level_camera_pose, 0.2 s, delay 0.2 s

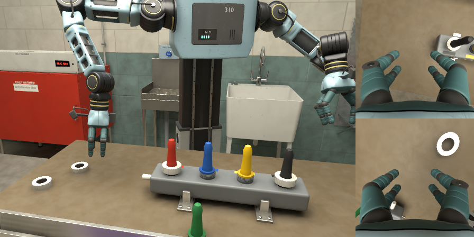R -266 379 809, -8 98 -17, -23 15 96, 62, tips 18 -39 131, 19 39 131, -19 39 131, -19 -39 131. L 470 241 721, 4 90 -42, -100 6 4, 60, tips 19 38 131, 19 -38 131, -19 -38 131, -19 38 131. Base. Camera 493, 0 32 95, 100 0 0
R434595452492598483477515596062t500500500i500500500m500500500r500500500 L617560430504590458400506504060t500500500i500500500m500500500r500500500 B500500500

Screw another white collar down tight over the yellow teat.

R414606465499600499429501570063m500501500 Lm500499500r500501500
